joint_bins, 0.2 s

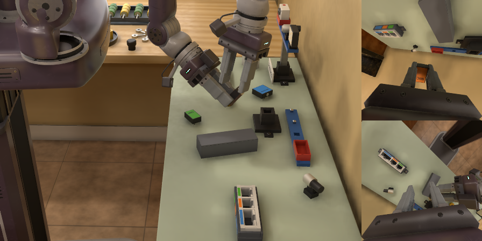R joints -5 25 29 90 -1 47 -40, 425 -157 245, -18 -3 -98, -71 69 11, 40. L joints -37 28 60 91 2 -54 8, 428 -79 163, 66 -47 -58, 51 86 -11, 27. Torso joints 812. Base. Camera 252 -1147 772, 5 85 -53, 100 -6 -1

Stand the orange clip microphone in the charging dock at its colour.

128 128 128 128 128 128 128 110 117 147 141 105 125 76 127 0 128 128 128 128
